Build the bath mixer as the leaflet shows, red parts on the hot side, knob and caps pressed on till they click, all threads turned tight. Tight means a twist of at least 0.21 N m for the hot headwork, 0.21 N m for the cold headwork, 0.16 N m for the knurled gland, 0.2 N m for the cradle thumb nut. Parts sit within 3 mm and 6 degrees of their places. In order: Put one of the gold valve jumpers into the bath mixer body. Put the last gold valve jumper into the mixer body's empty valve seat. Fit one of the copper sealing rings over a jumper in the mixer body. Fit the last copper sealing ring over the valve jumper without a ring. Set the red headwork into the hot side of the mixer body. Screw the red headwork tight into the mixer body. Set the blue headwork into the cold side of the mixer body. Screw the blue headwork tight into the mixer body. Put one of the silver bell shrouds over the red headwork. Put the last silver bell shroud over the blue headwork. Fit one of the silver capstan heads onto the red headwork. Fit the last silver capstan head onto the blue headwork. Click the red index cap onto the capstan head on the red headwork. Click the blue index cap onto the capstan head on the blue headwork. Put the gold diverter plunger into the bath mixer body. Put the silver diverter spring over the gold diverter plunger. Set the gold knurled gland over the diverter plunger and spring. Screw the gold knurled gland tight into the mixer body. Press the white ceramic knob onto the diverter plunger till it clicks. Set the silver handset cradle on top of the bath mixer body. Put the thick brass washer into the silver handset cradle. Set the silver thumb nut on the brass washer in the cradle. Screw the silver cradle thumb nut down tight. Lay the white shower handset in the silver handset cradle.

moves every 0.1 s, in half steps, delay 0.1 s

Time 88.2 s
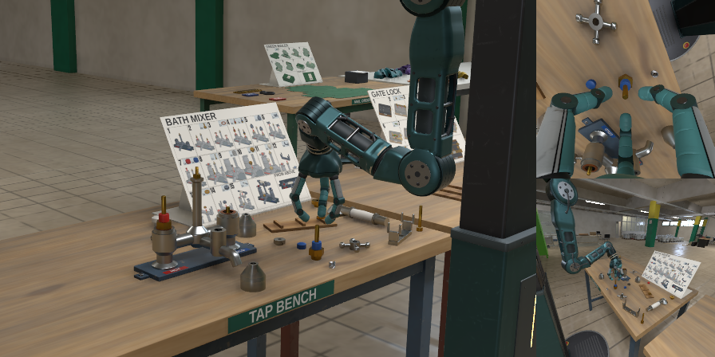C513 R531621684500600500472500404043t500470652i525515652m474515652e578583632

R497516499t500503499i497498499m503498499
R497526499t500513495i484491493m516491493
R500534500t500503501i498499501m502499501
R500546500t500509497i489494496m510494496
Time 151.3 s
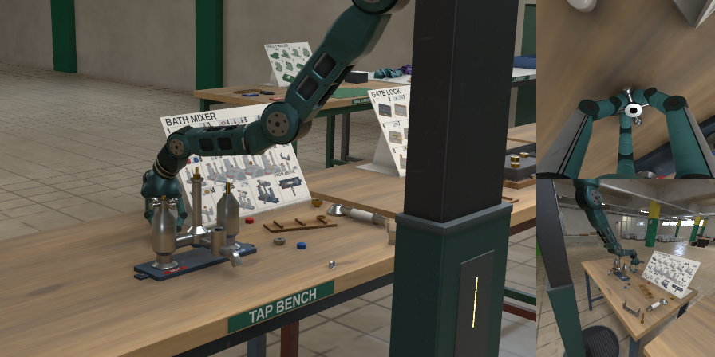C513 R441644715500600500582500443016t500494651i517510652m480511652e512568677

hold
hold
R502476499500504500500t500507496
R505450496500510500500
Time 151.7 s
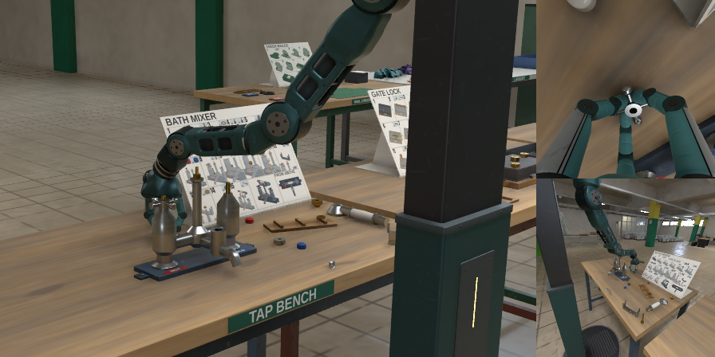C513 R441643715500600500582500443014t500495651i516509652m481511652e512568677

R517430488497522499500
R529422479497534497500t500508495i484491491m516492492
R541418471499540496500
R549418464499540496500
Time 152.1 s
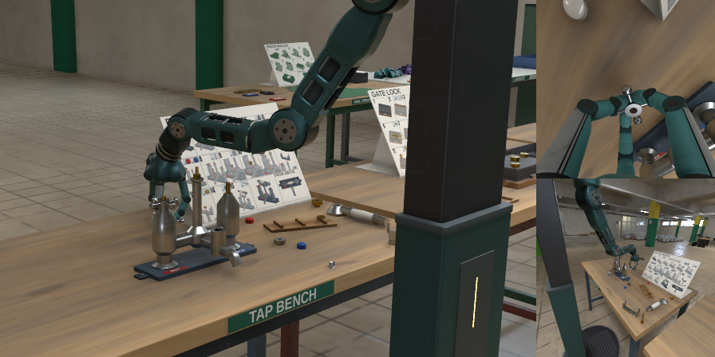C513 R444631713500600499573499432014t500495651i516509652m481511652e516571673

R554418460499540496500t500507496
R558418459499540498500
R562422459501540497500
R565428460501540497500
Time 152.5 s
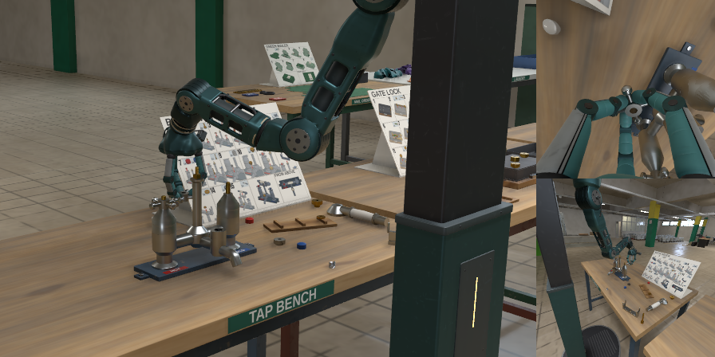C513 R455613705500600499551499414014t500495650i516509651m481511652e522575668

R568438465501540497500
R573452472500540500500
R576474480499542498500
R571492486499540498500
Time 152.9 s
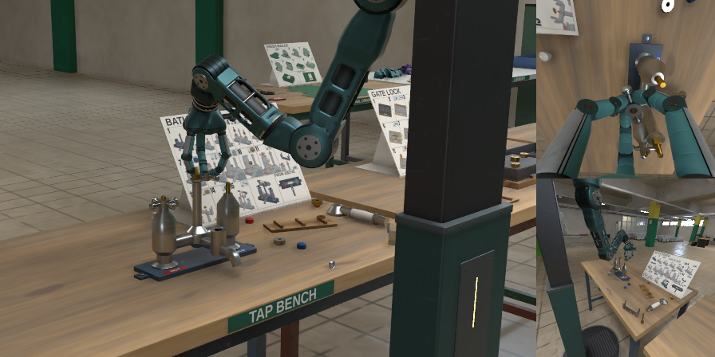C513 R469600698499600500524500403014t500495650i516509651m481511652e527578664

R552504492499534498500
R534510499499526498500m516492492
R515508501499514498500t500506497m516492492
Rm517492492
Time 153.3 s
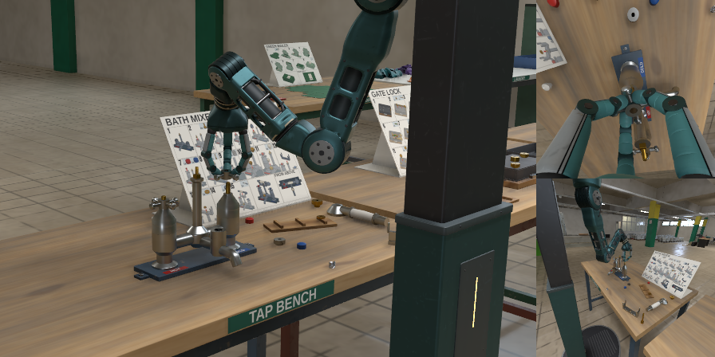C513 R480600696499600500500500400014t500495650i516509651m481511652e532580662

Rm517492492
Rm517492491
R500500500499500498500m517492491
R501502502495504498500m517492491
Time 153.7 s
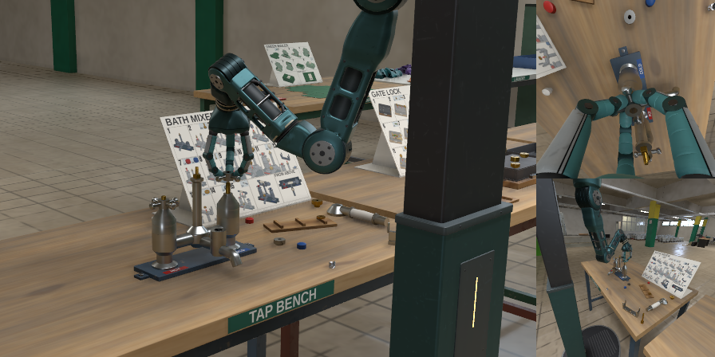C513 R481600696500600500498500400014t500495651i516509651m481511652e533580662

R499504504492508496500m516492491
R499506503494506496500m516492492
R498508501m516492492
R500508500t501506497m517492492
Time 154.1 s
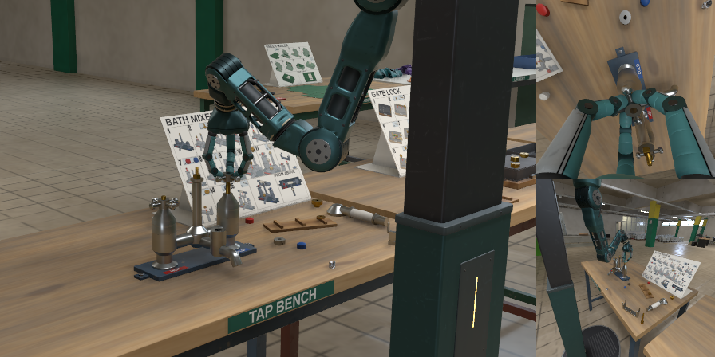C513 R481601696502600496494496400014t500495651i516509651m481511652e531579663

R502508499t501506497m517492492
Rt501506497m517492492
R500502500i484490491m517492491
Rt501506497i485490491m517492491
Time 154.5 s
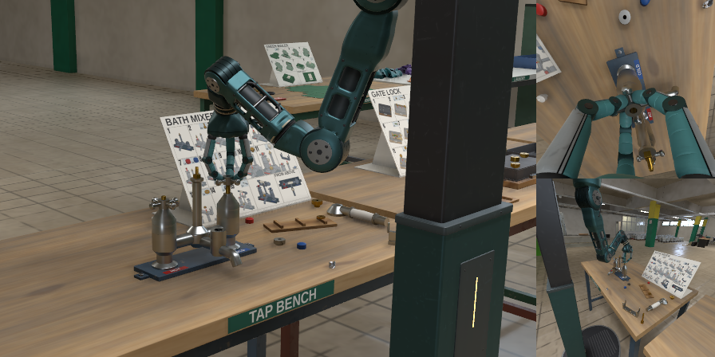C513 R481603696503600496494496400014t500495651i516509651m481511652e532579663

Rt501506497i485490491m517492491
R500500500t501506497i485490491m517492491
R500510500t501506497i484490491m517492491
R500520500t501506497i485490491m517492491
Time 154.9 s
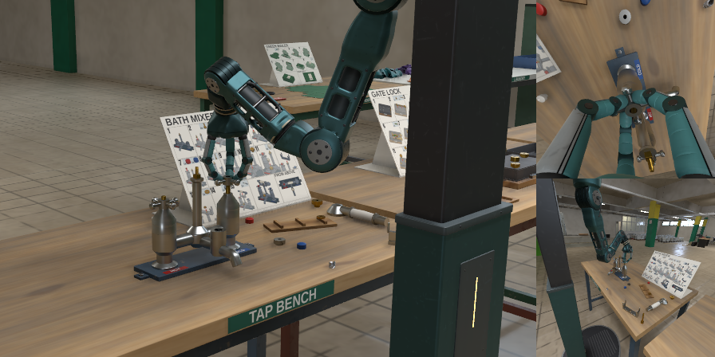C513 R481603696503600496494496400014t500495651i516509651m481511652e532579663

R502526499t501506497i485490491m517492491
R502524499t501506497i485490491m517492491
R500516500t501506497i485490491m517492491
Rt501506497i485490491m517492491
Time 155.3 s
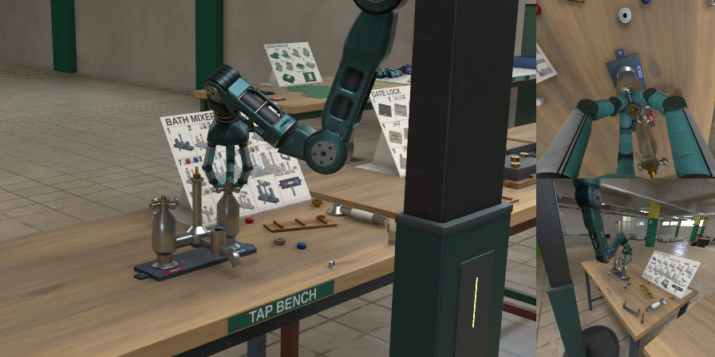C513 R481608696503600496494496400014t500495651i516509651m481511652e534580662

Rt501506497i485490491m517492491
Rt501506497i485490491m517493491
Rt501504498i488492494m513494494
Rt500501499i496497498m505498498
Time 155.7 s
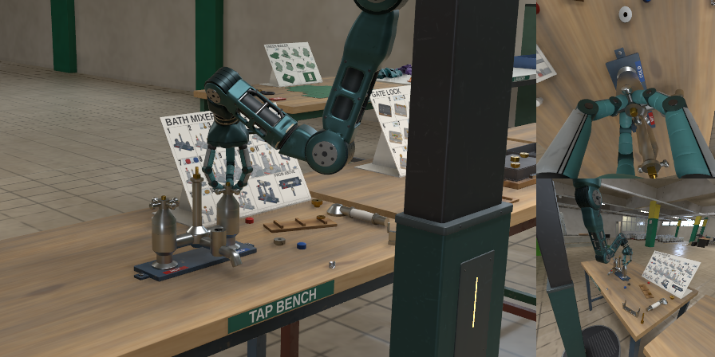C513 R481609696503600496494496400014t500495651i516509651m481511651e534580662

Rt500499500i501500500m499500500
Rt500499500
Rt500498500i501501500m499501500
Rt500497500i502501500m498501500
Rt500492500i505503500m495503500
Rt500482501i510506500m490506500
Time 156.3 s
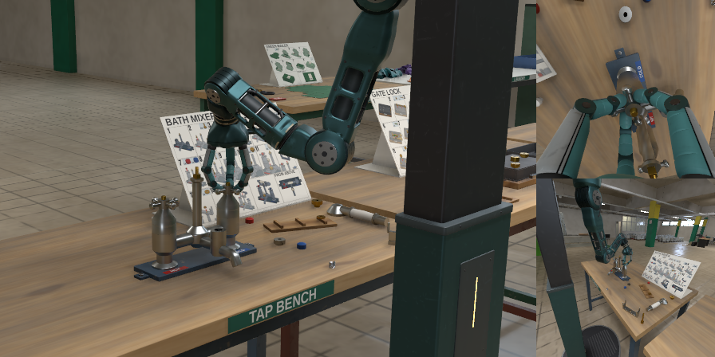C513 R481609696503600496494496400020t500492651i519511652m479512652e534580662

Ri508505500m492504500
Rt500488501i504502501m496502501
Ri499500501m501499501
Ri497498500m503498500
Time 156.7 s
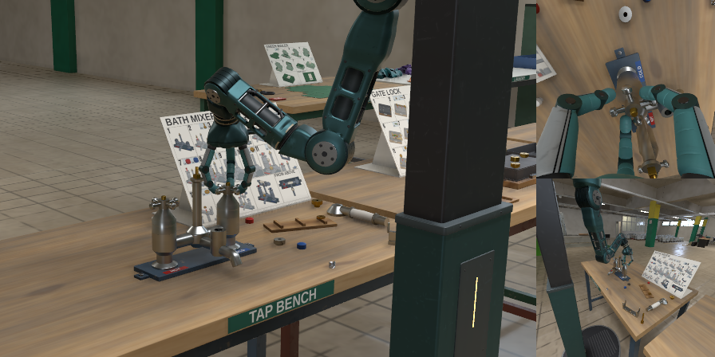C513 R481609696503600496494496400044t500475652i527515652m471517652e534580662

R500496500i497498500m504498500
R500474500m504498500
R501454504501500502500m503498500
R506456517502500506500
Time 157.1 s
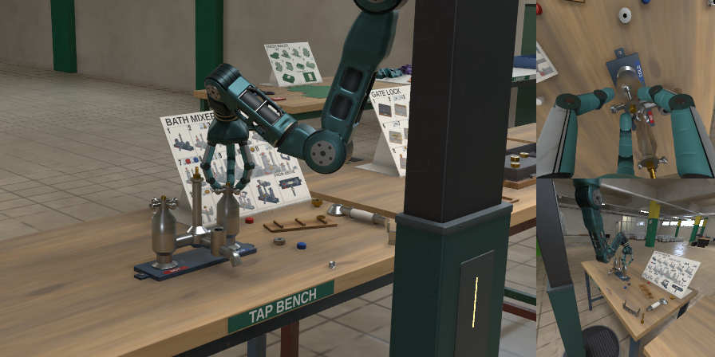C513 R481605696502600496494496400039t500474652i524514653m475514652e533580662

R513474536505502507500
R519496567503506503500
R525516595501510497500
R524532606501510496500
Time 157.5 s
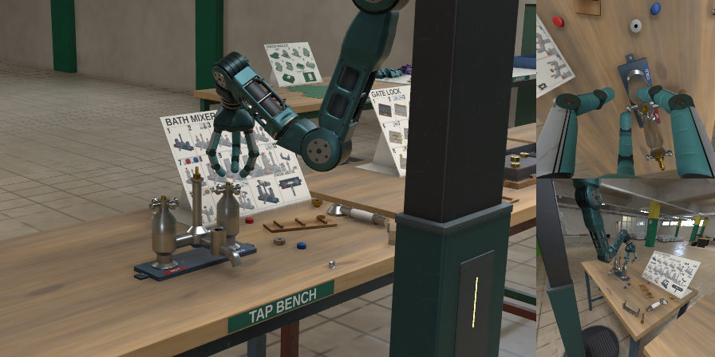C513 R484601706499600498491498400038t500474652i523514653m476514652e532579665

R522546605499506498500
R518556600
R516564594502502499500
R514572588502500499500
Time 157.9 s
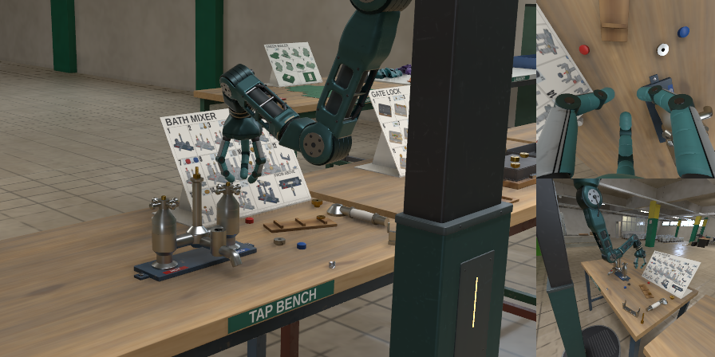C513 R488611728501600497487497401037t500474652i523514653m476514652e533578673

R513578585502498499500
R511582581503496501500
R511584574505494502500
R510576560506494504500
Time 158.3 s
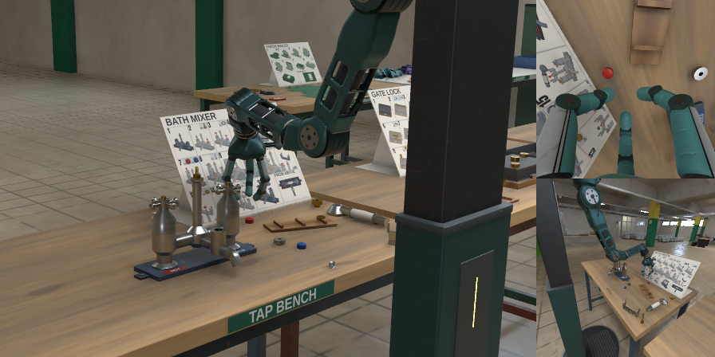C513 R491628746502600497489497401037t500474652i523513653m476514652e532576680

R509562544506494504500
R504536524
hold
hold
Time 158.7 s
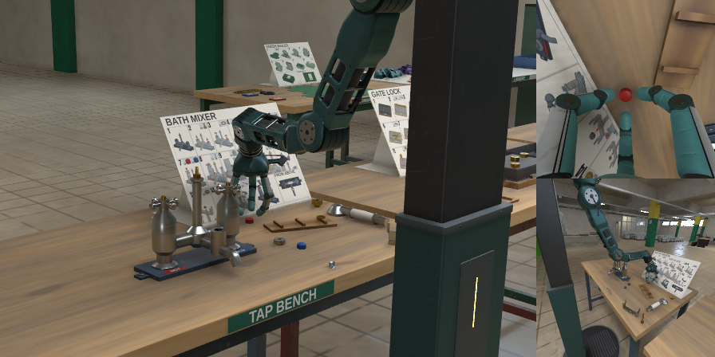C513 R493638754500600499492499400037t500474652i523513653m476514652e532574685

R499500498502500499500
hold
hold
R499512496t500502500i498499500m502499500
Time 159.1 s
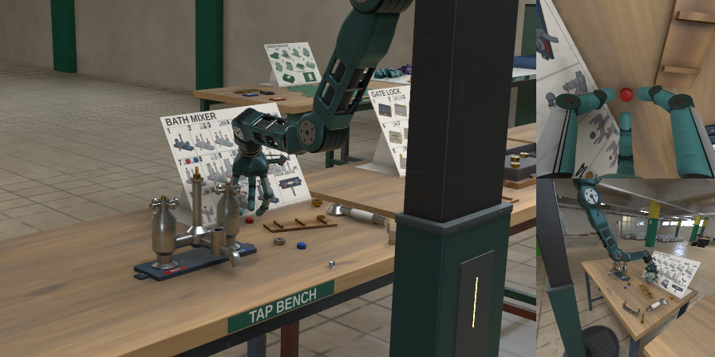C513 R492638754500600500492500400037t500474652i523513653m476514652e532574685

R500522494t500503499i495497498m504498499
R501528496t500510496i486492494m513493495
R500526500t500502499i497498499m502499499
R498516501t500507498i492495497m509495497
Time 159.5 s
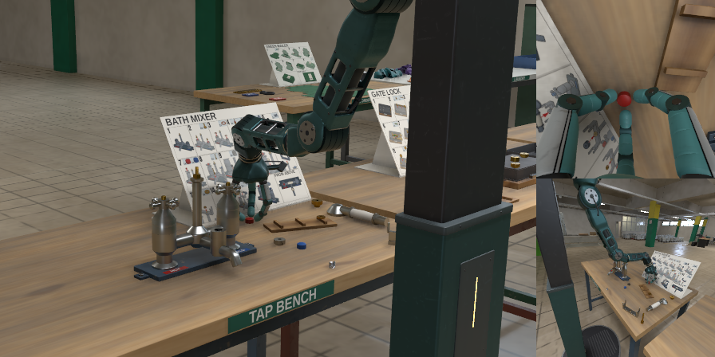C513 R492643753500600500492500400022t500479650i516509650m483510650e532574684

Rt500495503i507504503m494503503
hold
Rt500494502i508505503m493504503
Rt500500501i500500501m500500501
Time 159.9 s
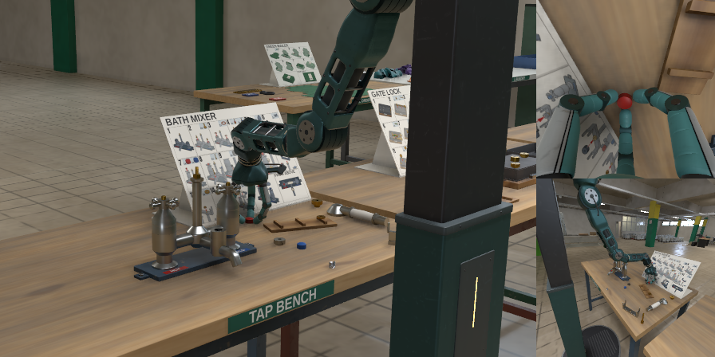C513 R492644753500600500492500400028t500478652i519511652m481511652e531574685

Rt500504501i497498501m503498501
hold
Rt500505500i496498500m504497500
Rt500506500i495497500m505497500
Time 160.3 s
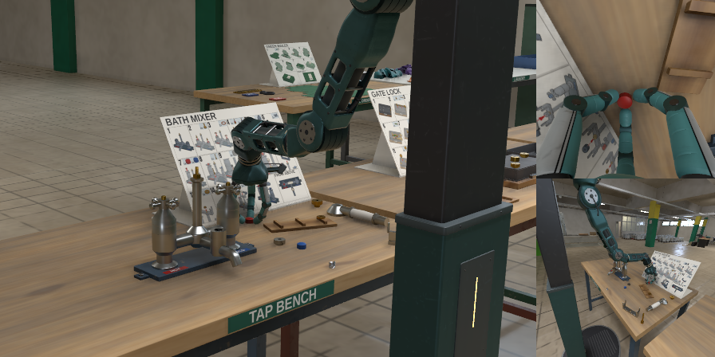C513 R492643753500600500492500400024t500480653i518510653m482510653e531574685

Rt500506500i495497500m505497500
Rt500503500i495497500m502499500
Rt500508495i489494494m511494494
Rt500517490i479488486m522488486
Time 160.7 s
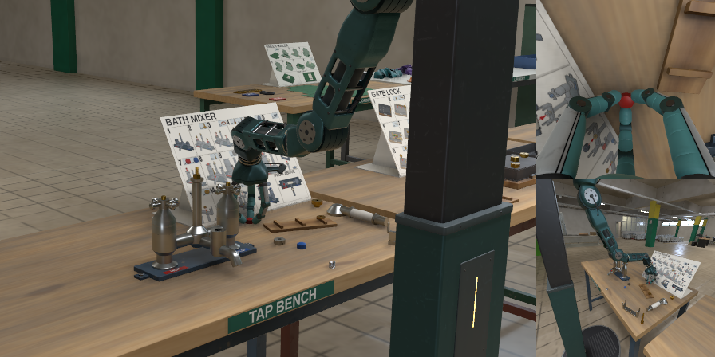C513 R492643753500600500492500400019t500484654i515509654m484509654e531574685

Rt500524485i472484478m529483478
Rt500522487i473484480
hold
Rm528484480
hold
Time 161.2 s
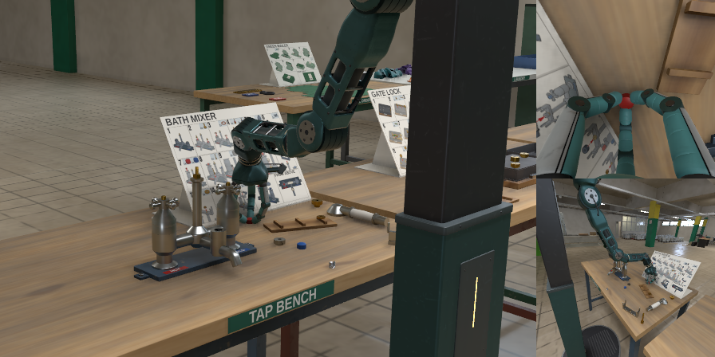C513 R492644753500600500492500400015t500485652i514508652m486508652e531574685

hold
R499478503
R494452508499502498500
R480430526499506498500
R465420540500510500500i481489486m519489486
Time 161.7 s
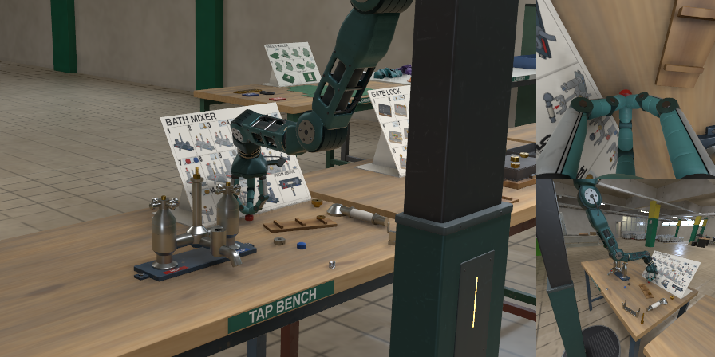C513 R491637754501600500491500400000t500493648i506503647m494503647e531574685

R458414551500510500500t500514492
R457414551499510498500t500493504i506504505m494504505
R457412551499510498500t500496505i504502505m496502505
R458412549500510500500t500497504i503502504m497501504
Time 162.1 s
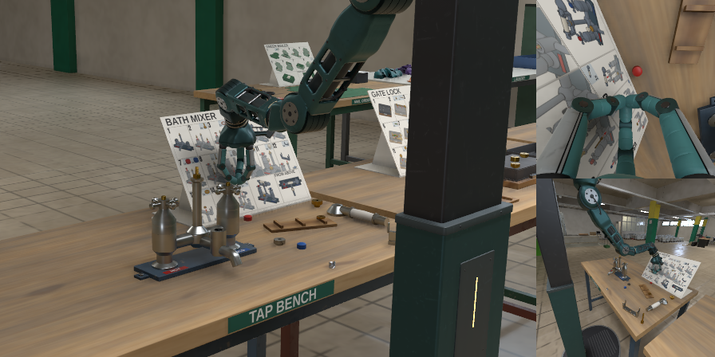C513 R483619764501600500483500401001t500491650i507504649m493504649e523566695

R460410548500508500500t500501502i499500502m501499502
R463416545500508500500t500505500i497498500m504498500
R476448528t500506500i496498500m504498500
Ri496497500m504497500
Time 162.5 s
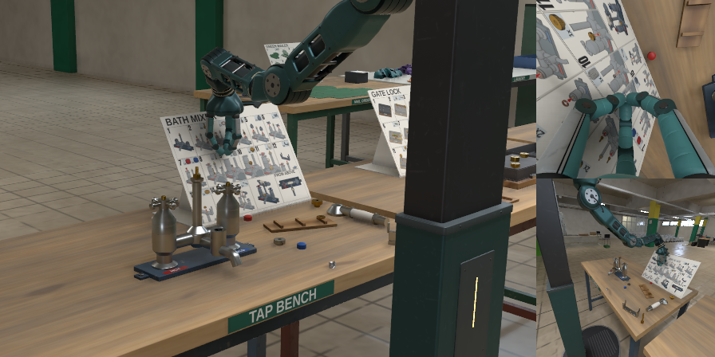C513 R475602774501600500477500403001t500491653i508505653m492504653e513552706

Rt500504497i495497497m505497497
Rt500505497i494497497m506496497
R509514490499502498500t500501498i498499497m503498497
R521532480497502499500t500493499i506503499m494503499
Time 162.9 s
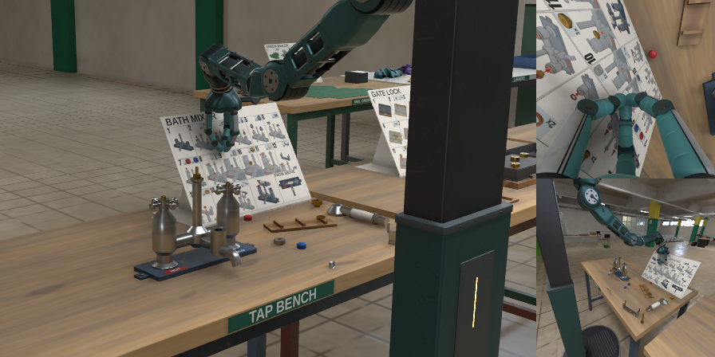C513 R474601774501600500477500403000t500492653i507504653m493504653e512549707

R535554467497502499500t500486500i512507500m488507500
R545568459498502501500t500486500i512507500m487507500
R549576453498504501500
R549578453501504502500
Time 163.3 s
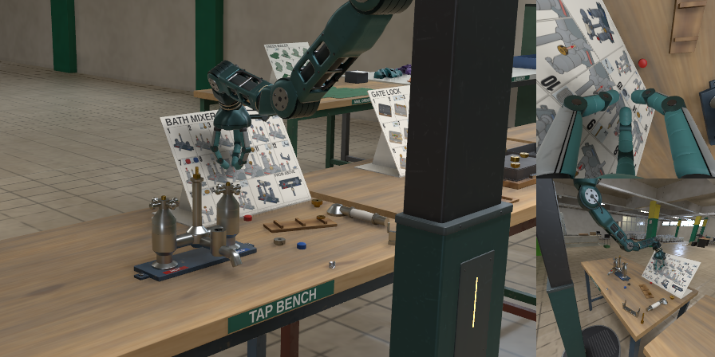C513 R482613767501600498475498403024t500479653i517510652m483510652e517558701

R545584459
R537588468503502501500
R524580479503504501500
R513568489503504501500
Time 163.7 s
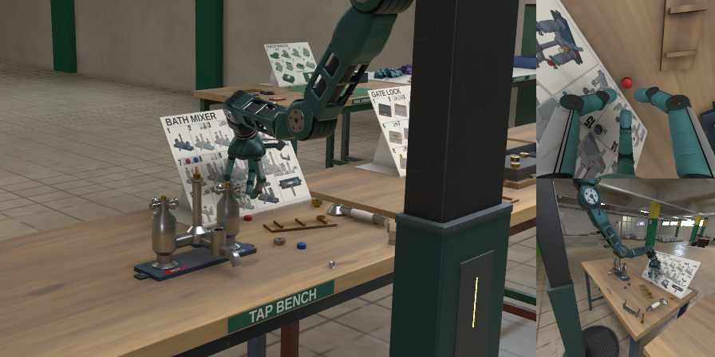C513 R491631759500600499473499404029t500477652i520511652m480512652e526569692

R506542498
hold
hold
hold
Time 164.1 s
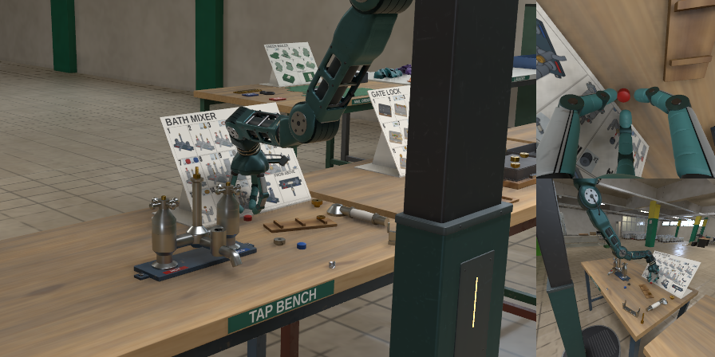C513 R492638758500600500472500404030t500477652i520511652m480512652e527570690

R497512499
R497522499
R497526499
R498524501
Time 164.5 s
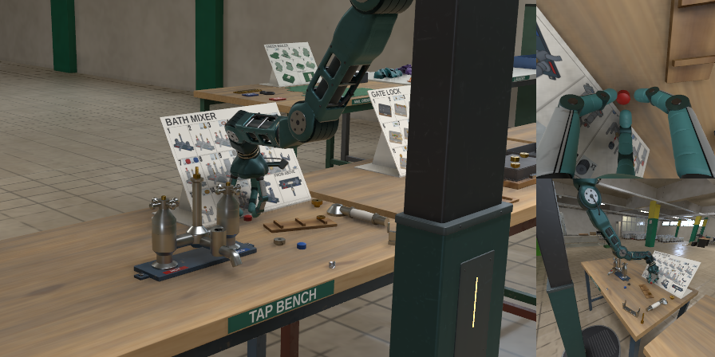C513 R492641758500600500472500404030t500477652i520511652m480512652e527570691

R500516500
R500506500
hold
hold
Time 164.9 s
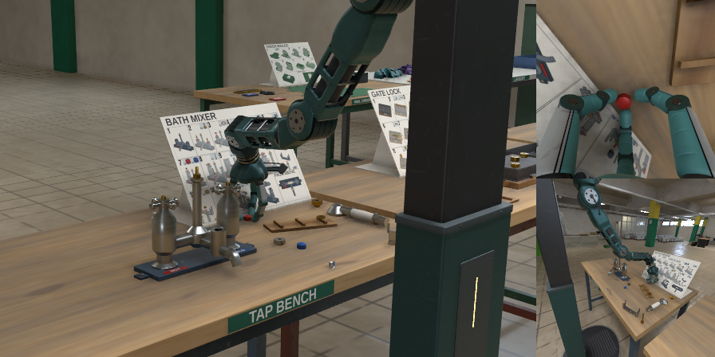C513 R491644758500600500472500404029t500477652i520511652m480511652e526569691

Rt500505500i497498500m504498500
hold
hold
Rt500505500i496498500m504498500
Rt500505500m504498500
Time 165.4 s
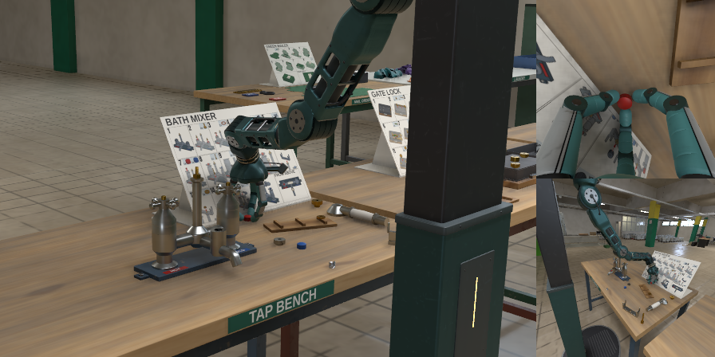C513 R491644758500600500472500404023t500481652i517510652m483510652e526569691

Rt500500499i496498500m499500500
Rt500499499i496498500
Rt500505498i496498498m506497497
Rt500515494i486492492m517490491
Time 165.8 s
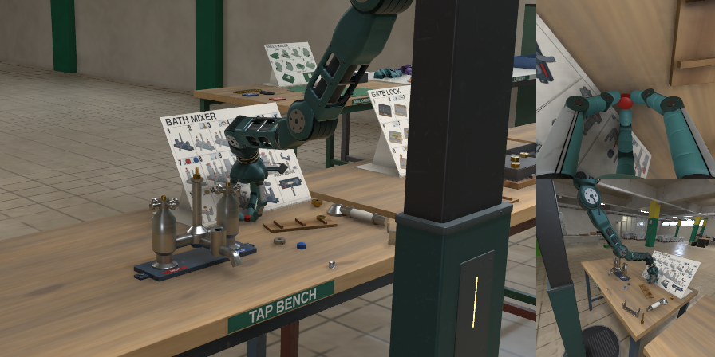C513 R491643758500600500472500404020t500482652i514508652m483510652e526569691

Rt500523489i477487484m527484483
Rt500522488i476486483m527484482
Rt500523487i474485481m529483480
hold
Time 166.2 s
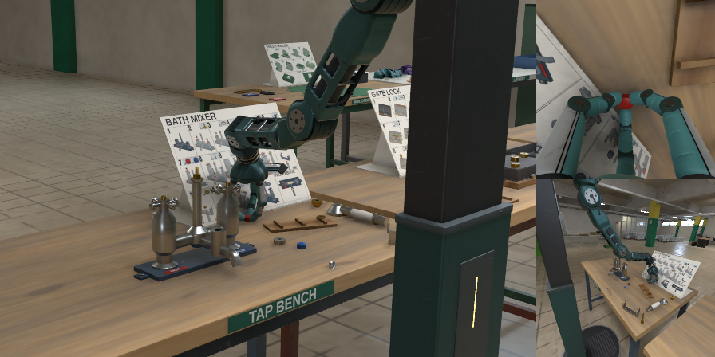C513 R491644758500600500472500404015t500485652i513507651m485509652e526569691

hold
R499480498
R494456496
R476436485t500517491i481489488m522486486
R460428470500502500500t500518490i480489486m524486485
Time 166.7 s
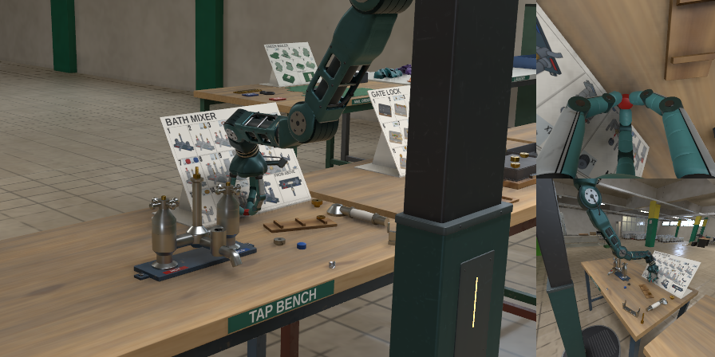C513 R491638757500600500472500404015t500485652i513507651m485509652e527570690

R444428462t500521489i477487484m526484483
R435432461t500523487i475486482m529483480
R428436464497502499500i475486482m529482480
R425440467m529482480
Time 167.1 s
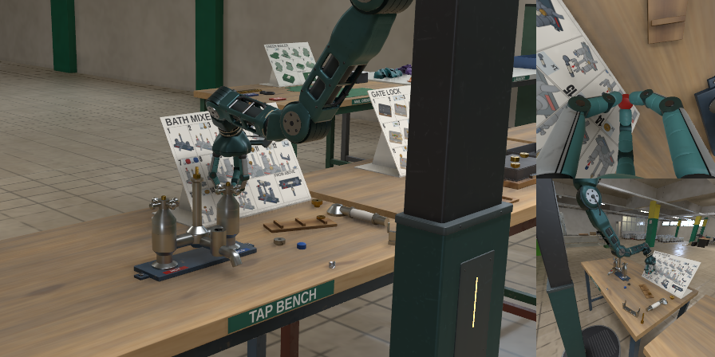C513 R479623750500600501471501404015t500485652i513507651m485509652e523569687

R422440470i475486482m529482480
R420442471t500517491i481489488m522486486
R419442469500502500500t500516492i482490489m521487487
R421442468i482490489m521487487
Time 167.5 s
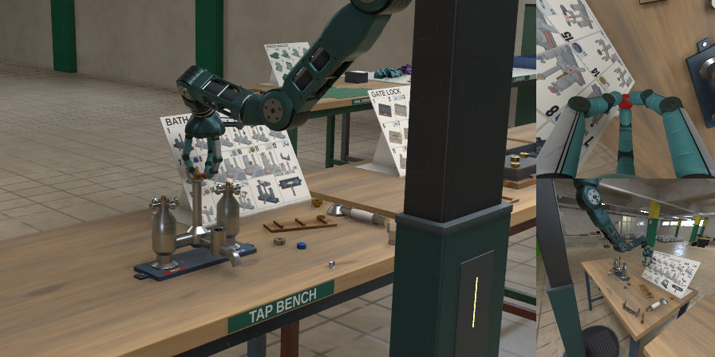C513 R462611743500600500470500405015t500485652i513507651m485509652e511563688

R421442468i482490489m521486487
R424444471i482490489m521486487
R434452476i482490489m521486487
R451462481i482490489m521486487
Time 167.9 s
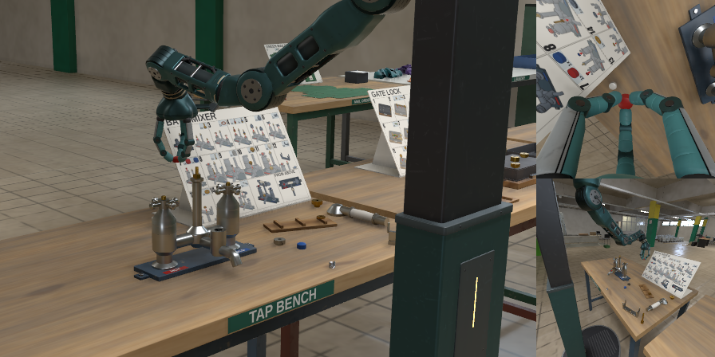C513 R446599737500600500469500405015t500485652i513507651m485509652e499552688

R473480490501502502500i482490489m521486487
R490492497i482491489m521486487
Rm521486487
Rm521486487
